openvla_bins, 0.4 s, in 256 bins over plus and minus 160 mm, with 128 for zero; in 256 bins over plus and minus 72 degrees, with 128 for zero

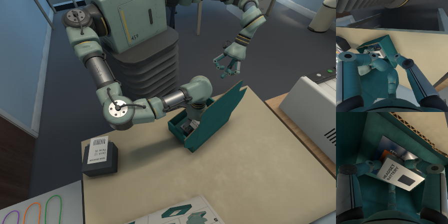R 128 56 769, 7 58 81, 76 -56 33, 57, tips 0 -34 141, 32 19 140, -33 19 140. L 263 -174 789, -32 78 53, 63 -24 73, 9, tips 0 0 147, 16 -9 108, -17 -9 108. Base. Camera 704, -7 -58 -81

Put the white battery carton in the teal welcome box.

128 128 128 128 128 128 111 128 125 131 145 131 136 111 132 136 128 128 128 128 128 128 17 128 128 128 128 128 128 128 128 128 128 128 128
